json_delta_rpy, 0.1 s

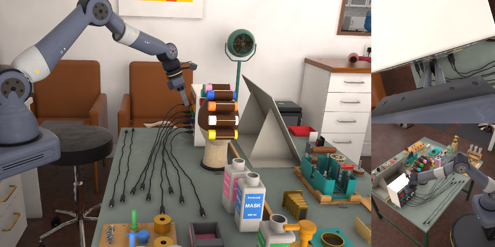R 691 -212 161, 26 -28 -92, -74 -67 0, 12. Base. Camera -439 -1042 545, 76 56 -32, 60 -80 4

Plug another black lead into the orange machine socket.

{"arm": {"position": {"x": 2.2, "y": -2.5, "z": 0.2}, "grip": 0.00}}
